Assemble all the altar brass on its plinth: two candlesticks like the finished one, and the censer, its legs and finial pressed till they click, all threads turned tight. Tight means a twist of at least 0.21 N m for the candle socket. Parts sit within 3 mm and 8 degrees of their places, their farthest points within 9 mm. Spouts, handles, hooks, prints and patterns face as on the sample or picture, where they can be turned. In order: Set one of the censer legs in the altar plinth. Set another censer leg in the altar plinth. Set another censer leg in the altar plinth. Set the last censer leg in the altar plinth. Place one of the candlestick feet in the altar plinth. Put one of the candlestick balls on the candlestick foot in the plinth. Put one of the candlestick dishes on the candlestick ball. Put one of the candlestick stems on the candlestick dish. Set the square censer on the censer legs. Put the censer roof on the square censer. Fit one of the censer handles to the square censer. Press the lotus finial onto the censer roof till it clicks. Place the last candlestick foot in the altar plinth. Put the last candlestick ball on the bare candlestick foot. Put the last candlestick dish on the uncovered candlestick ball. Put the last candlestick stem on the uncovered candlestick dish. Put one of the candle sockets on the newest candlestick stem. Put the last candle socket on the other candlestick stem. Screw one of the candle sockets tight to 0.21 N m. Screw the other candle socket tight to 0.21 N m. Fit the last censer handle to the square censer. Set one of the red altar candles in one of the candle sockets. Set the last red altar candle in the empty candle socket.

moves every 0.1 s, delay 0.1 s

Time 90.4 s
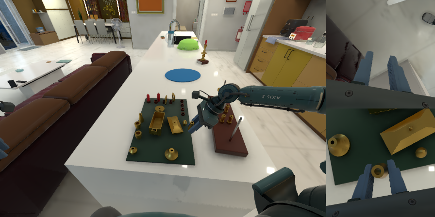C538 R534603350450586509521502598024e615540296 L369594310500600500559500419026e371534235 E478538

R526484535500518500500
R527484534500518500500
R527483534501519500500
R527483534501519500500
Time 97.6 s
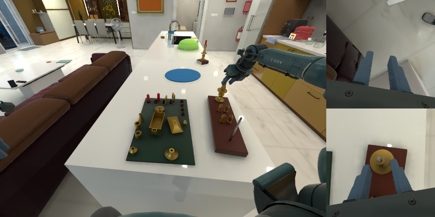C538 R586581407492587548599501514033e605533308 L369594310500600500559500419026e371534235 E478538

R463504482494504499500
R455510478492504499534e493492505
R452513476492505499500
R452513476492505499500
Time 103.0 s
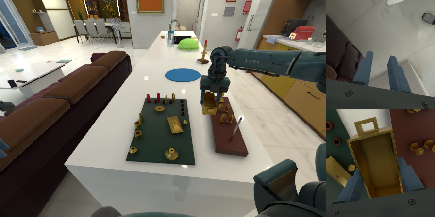C538 R563590371499600499598501481055e603529309 L369593310500600500559500419026e371533235 E478538

R550497507500501500500
R537502505
R522507503
R509506502
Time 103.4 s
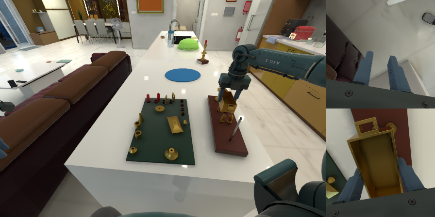C538 R579591373498600499598501480055e607532305 L369593310500600500559500419026e371533235 E478538

hold
hold
R499497499
hold
R501500499
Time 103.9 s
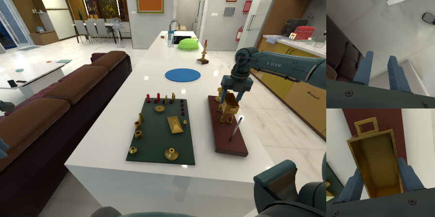C538 R580592374499600499598501480055e608533305 L369593310500600500559500419026e371533235 E478538

R501502498500500499500
R501503498
R500503499
R500503500
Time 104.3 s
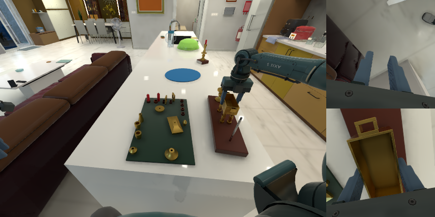C538 R581594373500600499598500480055e608533305 L369593310500600500559500419026e371533235 E478538

R500503500
R499504500
R499506500
R500508499
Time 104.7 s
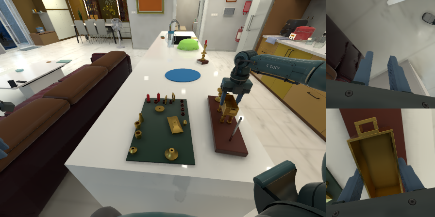C538 R581595374499600499598501480055e608533305 L369593310500600500559500419026e371533235 E478538

R500510499
R500512499
R501513499e500500500
R501515499
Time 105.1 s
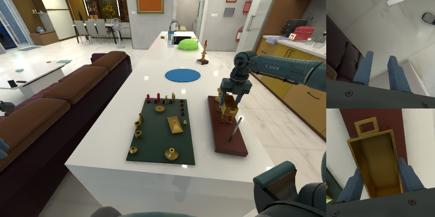C538 R581596374499600499598501480055e607533306 L370594310500600500559500419026e371534235 E478538

R500516499
R500516499
hold
hold
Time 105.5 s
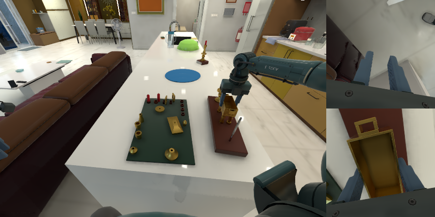C538 R581596374499600500598501480055e607533306 L370594310500600500559500419026e371534236 E478538

hold
R501507499
R501502499499500500510
R500501499500500500508
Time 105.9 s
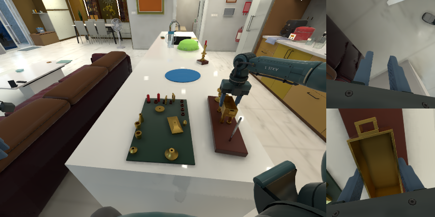C538 R581597374499600499598501480055e608533305 L369594310500600500559500419026e371534235 E478538

R500500499
hold
R500498500
R500493500
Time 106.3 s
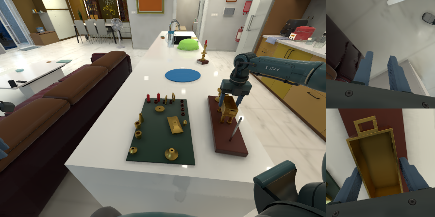C538 R581597373499600499598501480063e608533305 L369594310500600500559500419026e371533235 E478538

R499484500
R495473499500499500500
R488468500500498500500
R474476499500496500500
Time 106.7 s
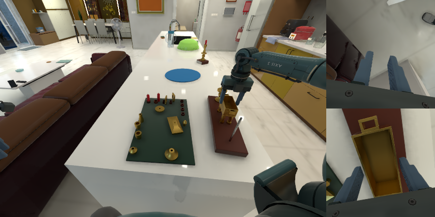C538 R579588373499600500598501481063e607531305 L369594310500600500559500419026e371534235 E478538

R462490498500494500504
R454505497499492500500e483492514
R452514497499492500500e481493515
R451518497500492500500
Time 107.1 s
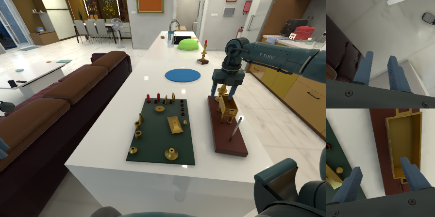C538 R563585373499600499599501490067e601528310 L369593310500600500559500419026e371533235 E478538

R452520496500492500500
R452521497500492501500
R452521497500492501500
R452520497500492500500
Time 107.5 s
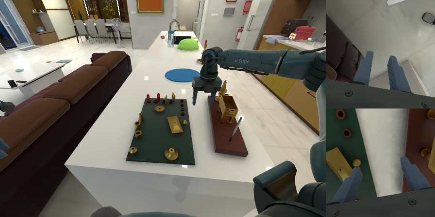C538 R542594371499600499600501501067e590528318 L369594310500600500559500419026e371533235 E478538

R452520497500492500500e467501517
R452521497500492501500
R455522497500493501500
R468521498500495501500
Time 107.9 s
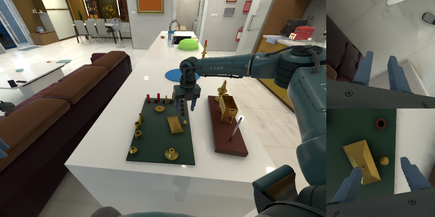C538 R522602370500600498599501513067e576530325 L370594310500600500559500419026e371533235 E478538

R482519499500497500500
R493512500
hold
hold
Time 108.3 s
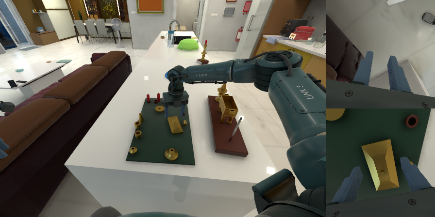C538 R515609370500600498599501517067e571533327 L369594310500600500559500419026e371533235 E478538

hold
R500505501501499501500
R499511501
R500518500
R500520500
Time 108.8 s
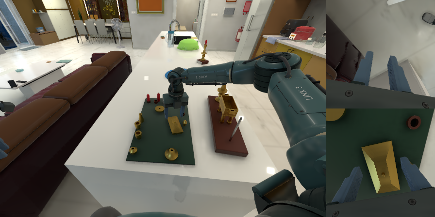C538 R515612370499600499598501518067e571535327 L369594310500600500559500419026e371533235 E478538

R500517500
R500510500
R500504500
hold
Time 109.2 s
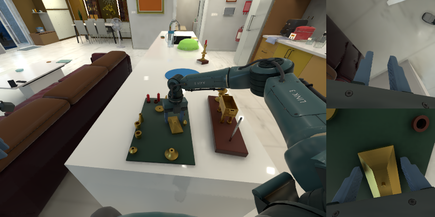C538 R515618370499600499598501517067e571537327 L369594310500600500559500419026e371533235 E478538

hold
R499500500500500500460
R500500500500500500460
R500500500500500500460
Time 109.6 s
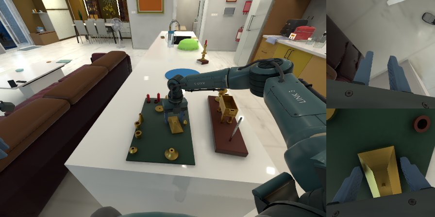C538 R515618370499600499598501517057e570537328 L369594310500600500559500419026e371533235 E478538

R500500500500500500460
R500500500500500500490
R500500500500500500490
R500496500500500500490
R500488500
R505476501500501500500
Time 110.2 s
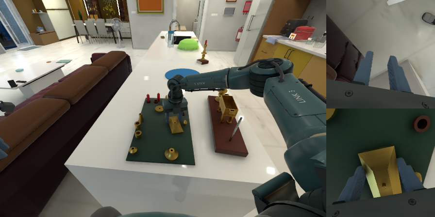C538 R515616370499600499598501518054e571536327 L369594310500600500559500419026e371533235 E478538

R513466502500503500500
R526464504500504500500
R537467505500506500500
R546472507500507500500e530487486
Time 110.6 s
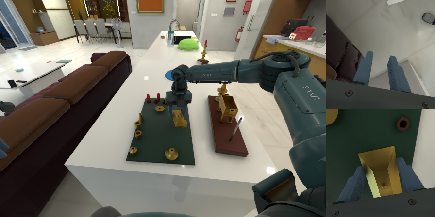C538 R525603372499600500599501512054e580531324 L369594310500600500559500419026e371533235 E478538

R548475507499508500500
R548476507499508500500
R548476507500508500500
R548476507500507499500
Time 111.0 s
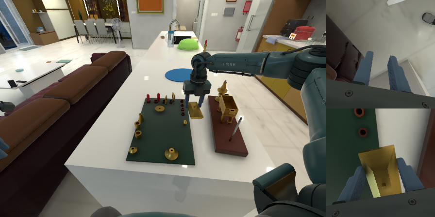C538 R543594374498600500600502502054e592528317 L369594310500600500559500419026e371533235 E478538

R548476507500508499500
R548476508500508500500
R549478508500508500500
R548483508500508500500
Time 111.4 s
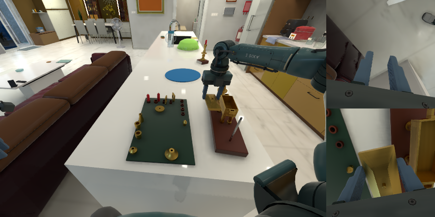C538 R563584377498600500600502491054e600528311 L369594310500600500559500419026e371533235 E478538

R546491507499507500500
R536501505499506500500
R521512503
R508513501500501499500
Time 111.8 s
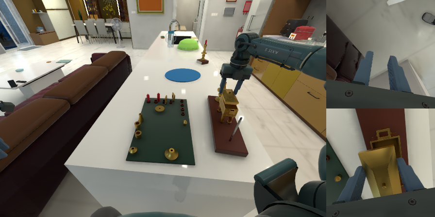C538 R580583380498600500598502481054e603530308 L369593310500600500559500419026e371533235 E478538

R502507500
hold
hold
hold
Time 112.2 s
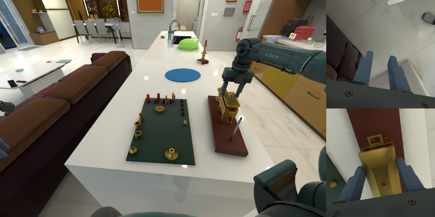C538 R581586380499600500598501481054e604530308 L369594310500600500559500419026e371533235 E478538

hold
hold
R499499500
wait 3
R500500499e500497499
R501502499e500497499
R501502500
R500503500
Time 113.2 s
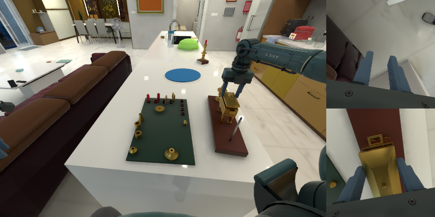C538 R582586380499600500598501481054e603529308 L369593310500600500559500419026e371533235 E478538

R499503499
R500503499
R500503500
R500503500
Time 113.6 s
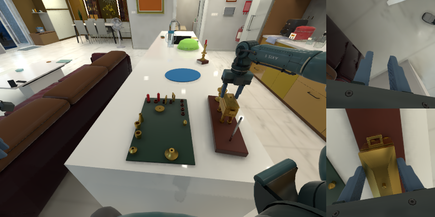C538 R582588380499600500598501481054e604530308 L369593310500600500559500419026e371533235 E478538

R500503500
R500501499
hold
hold
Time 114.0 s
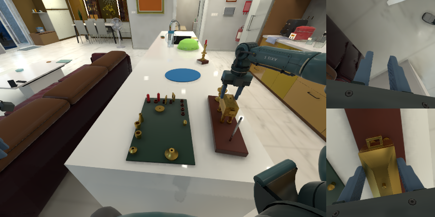C538 R582589380498600500598501481054e604530308 L369593310500600500559500419026e371533235 E478538

hold
R500501500500500500510
R500501500500500500509
hold
hold
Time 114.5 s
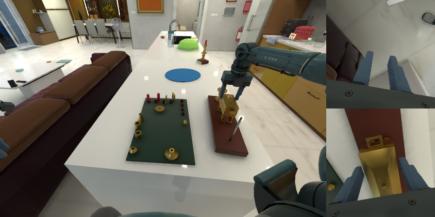C538 R582589380498600500598502481063e604530308 L369593310500600500559500419026e371533235 E478538

R500495500
R500488500
R496481502501500500500
R489477505502501500500
